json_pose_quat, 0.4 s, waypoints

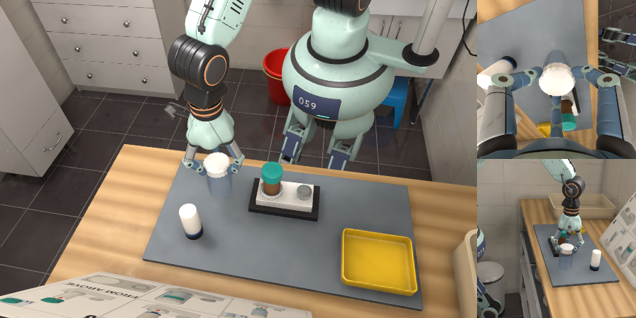R 469 -57 105, -1 1 -100, -90 43 1, 51, tips 0 -33 146, 29 17 146, -29 17 146. Base. Camera 824 263 670, -52 -38 -76, -54 84 -5
{"arm": {"position": [0.469, -0.057, 0.105], "rotation": [0.002, 0.532, -0.847, -0.004], "gripper": 0.051, "thumb": [0.000, -0.033, 0.146], "index": [0.029, 0.017, 0.146], "middle": [-0.029, 0.017, 0.146]}, "base": [0.000, 0.000, 0.000]}

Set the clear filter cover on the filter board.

{"arm": {"position": [0.469, -0.057, 0.104], "gripper": 0.060, "thumb": [0.000, -0.039, 0.146], "index": [0.034, 0.020, 0.146], "middle": [-0.034, 0.019, 0.146]}}
